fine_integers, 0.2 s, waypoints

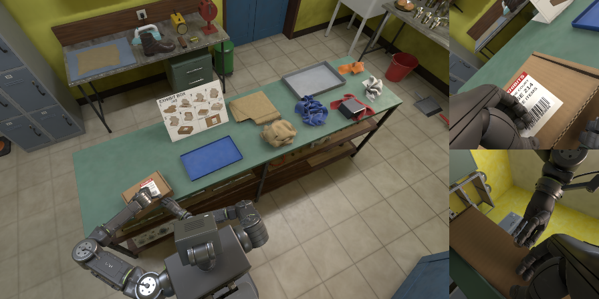R 492 99 851, 74 41 -53, 46 26 85, 14, tips 12 26 104, 17 52 105, 3 52 106, -10 53 102, -23 55 91. L 542 144 908, -5 -1 -100, -100 1 5, 19, tips 12 -24 105, 18 -56 105, 3 -55 105, -11 -55 102, -23 -57 92. Base. Camera -85 -13 2177, 48 -23 -85, -46 -89 -1
49180,9897,85100,12087,20560,11348,1411,1237,2576,10433,1737,5245,10540,343,5249,10553,-1046,5304,10234,-2302,5490,9127,54223,14373,90801,21750,-22073,-526,1861,1240,-2426,10475,1799,-5553,10531,335,-5541,10525,-1076,-5521,10202,-2268,-5675,9153,0,0,0

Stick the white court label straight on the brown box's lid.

48746,9815,85229,12096,20561,11342,1474,1239,2573,10433,1736,5264,10545,339,5321,10526,-1033,5384,10247,-2299,5496,9125,53439,14426,90828,21667,-22005,-739,1751,1231,-2415,10476,1795,-5384,10526,335,-5441,10525,-1060,-5583,10206,-2271,-5706,9151,-6,11,1
